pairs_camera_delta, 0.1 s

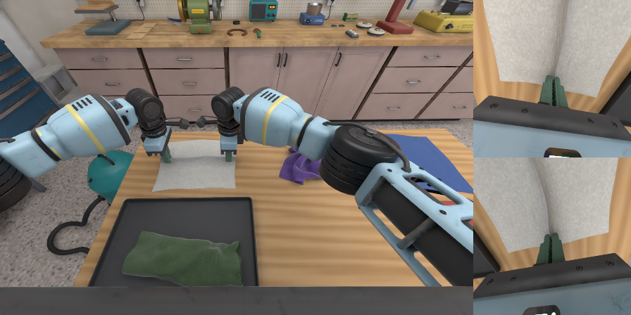R -27 -1 628, -4 67 75, -2 -75 66, 3. L -236 4 623, 0 66 75, 2 75 -66, 3. Base. Head 0 49. Camera 1357, 0 -66 -75

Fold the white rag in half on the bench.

R: position x=+0 y=-20 z=-22 rotation rx=-0.2 ry=-0.2 rz=+0.2 grip=+3 | L: position x=+0 y=-17 z=-23 rotation rx=-0.2 ry=+0.1 rz=-0.6 grip=-3 | base forward=+0 left=+0 turn_left=+0.0
